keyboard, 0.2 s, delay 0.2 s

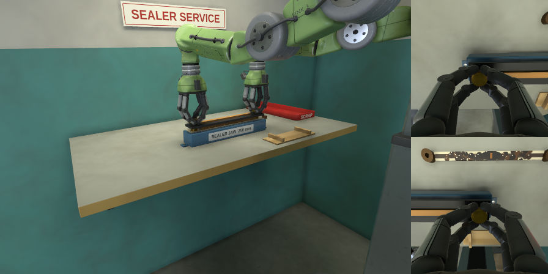R 194 199 936, 0 100 1, 85 0 53, 2, tips 19 -9 146, 18 9 146, -18 8 146, -18 -8 146. L -48 199 794, 0 100 -1, 88 0 47, 1, tips 19 8 146, 18 -9 146, -18 -8 146, -18 8 147. Base. Camera 288, -1 32 95, 100 4 0

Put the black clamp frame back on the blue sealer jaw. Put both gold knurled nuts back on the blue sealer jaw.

R> a1 r3 x2 thumb 1 -4 2 index -1 5 2 middle -1 8 2 ring 0 -7 3 L> r3 x1 thumb 0 6 2 index 0 -8 2 middle 0 -8 2 ring 0 8 2
